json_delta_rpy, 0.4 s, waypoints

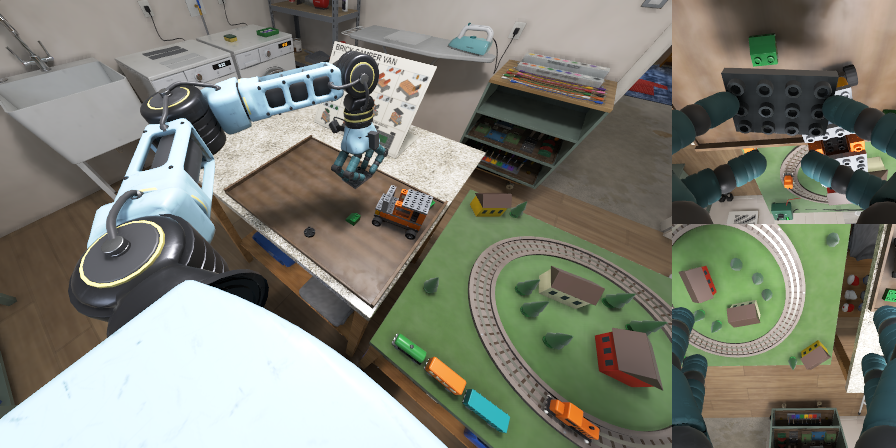R 546 -165 1301, 0 0 -100, 0 100 0, 112, tips 19 -66 131, 19 66 131, -19 66 131, -19 -66 131. L 482 279 1031, -3 -19 -98, 99 -12 -1, 47, tips 19 29 113, 19 -34 117, -19 -19 107, -19 19 107. Base. Head 40 53. Camera 111 49 1408, 46 39 -80, 64 -76 0

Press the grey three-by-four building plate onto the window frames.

{"right": {"position": {"x": -0.2, "y": 0.3, "z": 0.1}, "rotation": {"roll": 0.1, "pitch": -0.1, "yaw": 0.0}, "index": {"index_x": 0.0, "index_y": -0.1, "index_z": 0.0}, "middle": {"middle_x": 0.0, "middle_y": -0.1, "middle_z": 0.0}}, "left": {"position": {"x": 47.2, "y": -86.0, "z": -25.2}, "rotation": {"roll": -0.2, "pitch": -0.5, "yaw": 18.7}, "grip": 0.29, "thumb": {"thumb_x": 0.0, "thumb_y": -7.2, "thumb_z": -4.3}, "index": {"index_x": 0.0, "index_y": 13.5, "index_z": -6.2}, "middle": {"middle_x": 0.0, "middle_y": 0.2, "middle_z": -0.1}, "ring": {"ring_x": 0.0, "ring_y": -0.2, "ring_z": -0.1}}, "base": {"forward": -0.6, "left": -0.4, "turn_left": 0.0}}
